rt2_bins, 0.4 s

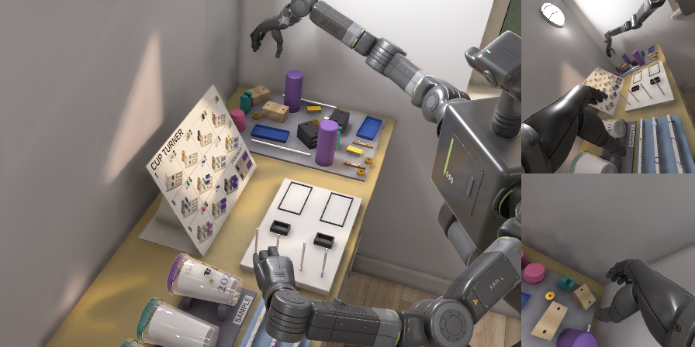R 364 -807 1027, 1 -5 -100, 78 -62 3, 66, tips 15 7 124, 21 87 126, 4 88 125, -12 88 122, -28 90 109. L 570 179 1024, -3 -45 -89, 11 89 -45, 96, tips 15 12 123, 21 -106 124, 4 -106 125, -13 -107 122, -28 -104 102. Base. Camera 846 1007 2029, -20 -75 -63, -97 22 6

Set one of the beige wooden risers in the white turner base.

0 135 112 134 134 127 76 81 128 128 128 128 128 128 128 128 128 128 128 128 128 128 128 128 128 128 128 128 128 0 128 128 128 128 128 128 128 128 128 128 128 128 128 128 128 128 128 128
